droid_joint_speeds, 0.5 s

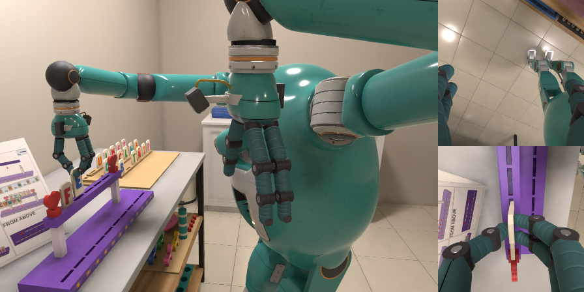R joints 91 42 -61 76 87 -100 -101, 543 -124 210, 0 0 -100, -89 45 0, 2, tips 0 -9 145, 12 10 147, -12 10 146. L joints 113 112 -77 131 -60 99 -45, 272 354 325, 0 0 -100, 0 -100 0, 126, tips 0 75 145, 12 -74 147, -12 -74 147. Torso joints 478. Base. Camera 431 703 488, -31 -91 -27, -95 32 0

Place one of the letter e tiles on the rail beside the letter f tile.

[-0.02, -0.02, -0.01, -0.04, -0.02, 0.01, 0.01, 1.00, 0.000, 0.000, 0.000, 0.000, 0.000, 0.000, 0.000, 0.000, 0.000, 0.00, 0.00, 0.00, 0.00, 0.00, 0.00, 0.00, 0.00, 0.000, 0.000, 0.000, 0.000, 0.000, 0.000, 0.000, 0.000, 0.000, 0.000, 0.000, 0.000, 0.000]
